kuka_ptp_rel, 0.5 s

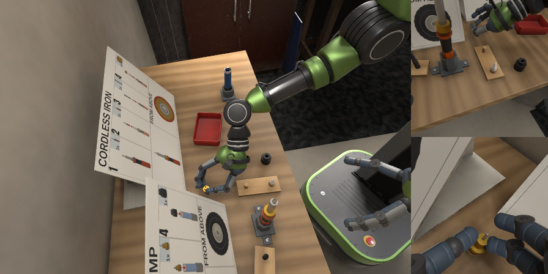R joints 18 21 49 53 -64 0, 699 -290 35, 83 7 -55, 32 -87 37, 10, tips 0 -10 144, 12 23 147, -12 12 143. L joints -17 -9 105 63 -81 35, 459 -58 167, 55 -61 -57, -75 -66 0, 126, tips 0 75 145, 12 -74 147, -12 -74 147. Torso joints 716. Camera 786 -54 682, -23 -50 -84, -84 53 -9

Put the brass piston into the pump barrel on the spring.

R: PTP_REL {A1 9.13, A2 -12.09, A3 23.09, A4 -3.07, A5 -6.06, A6 9.54}
R: GRIP(0.0)
L: PTP_REL {A1 0.03, A2 0.06, A3 -0.09, A4 0.02, A5 -0.02, A6 -0.02}
